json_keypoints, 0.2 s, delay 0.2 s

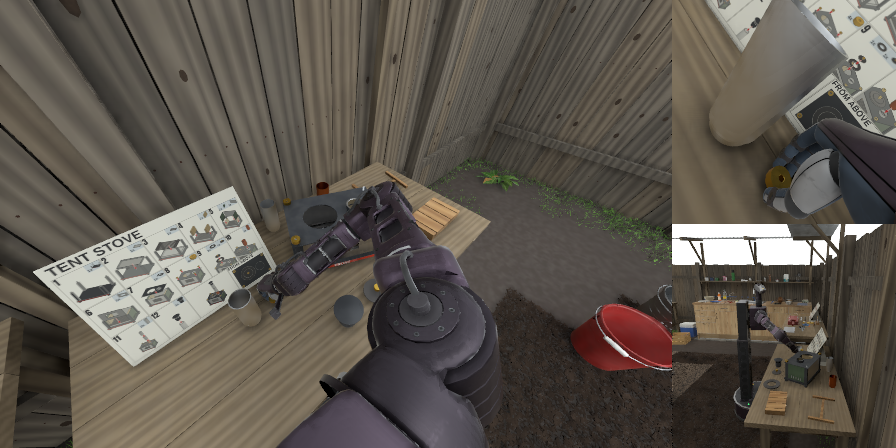R 439 -191 734, 0 -1 -100, 98 19 0, 18, tips 13 24 104, 18 55 106, 3 55 105, -11 48 102, -24 50 92. Base. Head -52 46. Camera 100 -66 1373, 43 -55 -72, -79 -62 0
{"arm": {"points": [438.3, -189.9, 854.4, 420.0, -194.2, 734.4, 457.7, -186.9, 734.5], "thumb": [12.8, 23.7, 104.5], "index": [18.1, 54.6, 105.6], "middle": [3.3, 54.8, 105.3], "ring": [-10.5, 48.1, 102.4], "little": [-23.5, 49.6, 91.9]}, "base": [0.0, 0.0, 0.000], "head": [-0.907, 0.801]}

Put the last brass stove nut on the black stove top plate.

{"arm": {"points": [442.7, -189.6, 885.1, 431.6, -192.5, 765.1, 454.7, -188.0, 765.1], "thumb": [12.8, 31.7, 102.4], "index": [16.9, 48.6, 103.6], "middle": [3.5, 51.2, 104.5], "ring": [-10.5, 48.7, 102.4], "little": [-23.4, 49.4, 91.9]}}
